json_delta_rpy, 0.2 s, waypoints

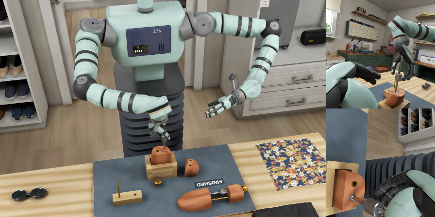R 424 -2 204, 6 49 -87, -78 -52 -35, 34, tips 12 16 104, 20 63 105, 5 62 105. L 328 203 232, -21 -85 -48, -89 37 -28, 81, tips 13 10 103, 18 -89 104, 3 -89 105. Base. Camera 1423 -167 1153, -77 13 -62, 17 98 -1

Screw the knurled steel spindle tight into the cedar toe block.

{"right": {"position": {"x": 0.6, "y": -1.0, "z": -0.4}, "rotation": {"roll": -0.1, "pitch": -0.1, "yaw": -0.3}, "thumb": {"thumb_x": 0.1, "thumb_y": 0.1, "thumb_z": 0.0}, "index": {"index_x": -0.2, "index_y": 0.2, "index_z": 0.0}, "middle": {"middle_x": -0.1, "middle_y": -0.4, "middle_z": -0.1}}, "left": {"position": {"x": 0.1, "y": -0.3, "z": 0.0}}, "base": {"forward": 0.1, "left": 0.1, "turn_left": 0.0}}
